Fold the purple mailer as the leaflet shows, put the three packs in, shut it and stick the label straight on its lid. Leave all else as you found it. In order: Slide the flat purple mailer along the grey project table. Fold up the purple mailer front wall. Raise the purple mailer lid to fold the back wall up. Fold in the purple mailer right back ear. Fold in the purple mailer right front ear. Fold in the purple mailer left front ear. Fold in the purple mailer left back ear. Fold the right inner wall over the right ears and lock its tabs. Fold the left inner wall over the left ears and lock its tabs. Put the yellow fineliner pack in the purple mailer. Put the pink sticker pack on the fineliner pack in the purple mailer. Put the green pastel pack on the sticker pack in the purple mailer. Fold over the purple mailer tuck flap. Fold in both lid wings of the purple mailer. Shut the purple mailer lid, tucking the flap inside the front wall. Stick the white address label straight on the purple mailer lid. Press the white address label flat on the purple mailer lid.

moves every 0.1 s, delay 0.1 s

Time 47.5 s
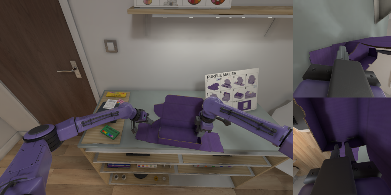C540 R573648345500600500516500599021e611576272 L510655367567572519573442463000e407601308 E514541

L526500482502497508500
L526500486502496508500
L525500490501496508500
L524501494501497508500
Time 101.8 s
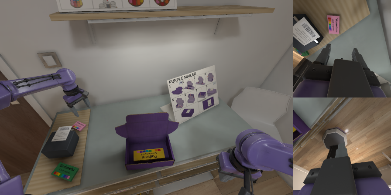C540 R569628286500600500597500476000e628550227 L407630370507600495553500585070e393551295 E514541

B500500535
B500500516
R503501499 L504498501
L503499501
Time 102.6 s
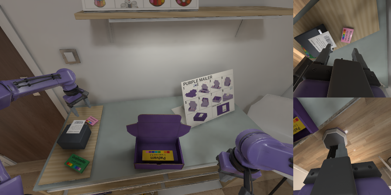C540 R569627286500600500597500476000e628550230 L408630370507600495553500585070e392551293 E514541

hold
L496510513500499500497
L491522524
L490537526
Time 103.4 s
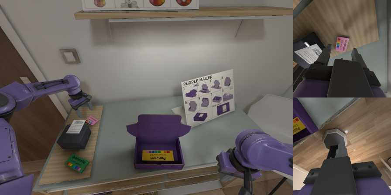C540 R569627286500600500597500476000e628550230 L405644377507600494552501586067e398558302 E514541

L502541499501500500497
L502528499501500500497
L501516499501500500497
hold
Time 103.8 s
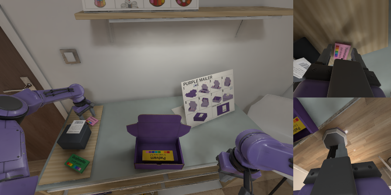C540 R569628286500600500597500476000e628550230 L406658378507600495551500586061e399564305 E514541

L500502500500500500497
L500501500
L500501501500500500497
hold
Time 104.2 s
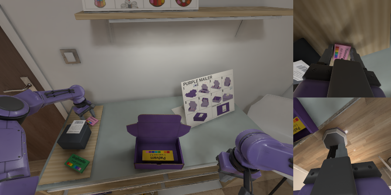C540 R569628286500600500597500476000e628550230 L406659378507600495552500586055e399565306 E514541

L500500500500500500497
hold
L500499499500500500497
hold
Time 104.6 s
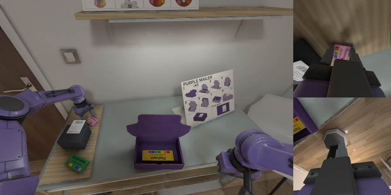C540 R569628286500600500597500476000e628550230 L406659378507600495552500586049e399565306 E514541

L500500500500500500497
L500498501
L500485504500500500497
L500470508500500500497
L499454509500500500497
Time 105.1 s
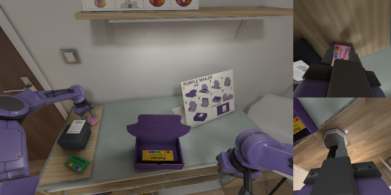C540 R569628286500600500597500476000e628550230 L406658378507600495552500586049e400565306 E514541

L499445507500500500497
L499439504500501500497e496479490
L501440499500503500497
L509453488500512500497
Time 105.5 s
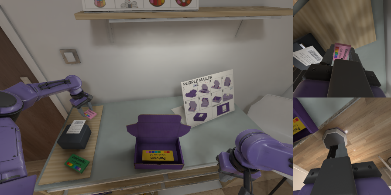C540 R569628286500600500597500476000e628550230 L405643380507600496552500586049e399559304 E514541

L519469476500523500497
L528485464499533500497
L534495457499539500497e478494475
L537501453499543500497e478499476
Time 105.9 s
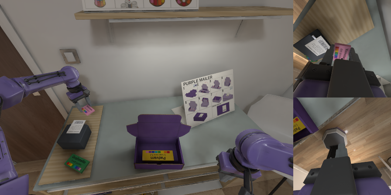C540 R569628286500600500597500476000e628550230 L410630375507600495567500574049e395553298 E514541

L538504452500544500497e479503478
L539505452500545500497e482505481
L539505452500545500497e484507483
L539505452499545500497e487508487
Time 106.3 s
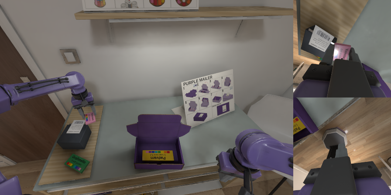C540 R569628286500600500597500476000e628550230 L421631361503600492593500537049e389553290 E514541

L539504452499545500497
L539504452499544500497
L539504452499544500497
L538504452499544499500e496505497
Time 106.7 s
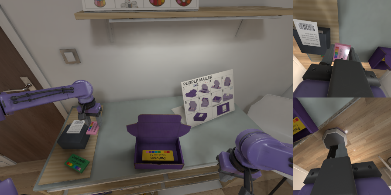C540 R569627286500600500597500476000e628550230 L432632348499600492600501495049e385554286 E514541

L538504453499544499500e499505501
L538504453499544499500
L539505454500544500500
L542505458500542500500
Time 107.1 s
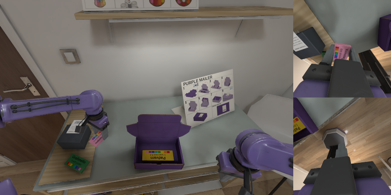C540 R569627286500600500597500476000e628550230 L444633333495600493586500449049e384555286 E514541

L547505464500539500500
L555505476499533499500e540479533
L563506486499527499500e553479541
L569507495499522499500e564483544
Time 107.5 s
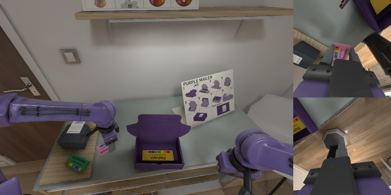C540 R569627286500600500597500476000e628550230 L460635319491600496551501414049e392550293 E514541

L574507499500520499500e570488542
L577507501500519499500e573494538
L578507501500518498500e574500532
L578507501500518498500e573505527
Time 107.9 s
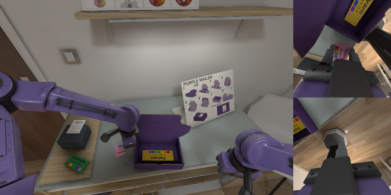C540 R569627286500600500597500476000e628550230 L478637318490599497532501405049e412545306 E514541

L578508501500518498500e572510522
L578507502500518499500e571514517
L574507502500517499500
L555505501500512499500
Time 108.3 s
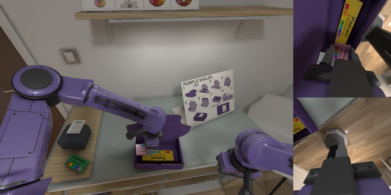C540 R569627286500600500597500476000e628550230 L502639319490600499512500401049e435547314 E514541

L532503501
hold
L504500501
L501499501500500499500
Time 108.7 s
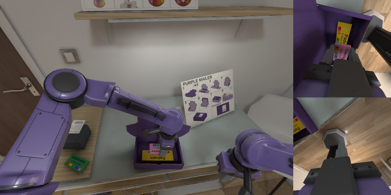C540 R569628286500600500597500476000e627550230 L518641319490600500499500400049e447550315 E514541

hold
hold
L500514500
L499528500
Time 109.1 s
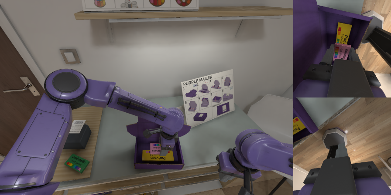C540 R569628286500600500597500476000e628550230 L519641319491600500499500400049e447550315 E514541

L499538500e508521507
L500539500e508523507
L500534500
L500528500
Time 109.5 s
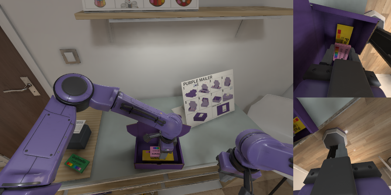C540 R569627286500600500597500476000e628550230 L519649319491600500499500400049e450555317 E514541

L500518500
L500509500500500500516
hold
hold
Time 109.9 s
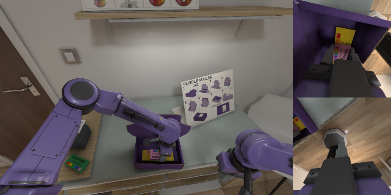C540 R569627286500600500597500476000e628550230 L519657319491600500499500400053e452559318 E514541

hold
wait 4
L500481500
L499463500e490480495
L497448500e485471492
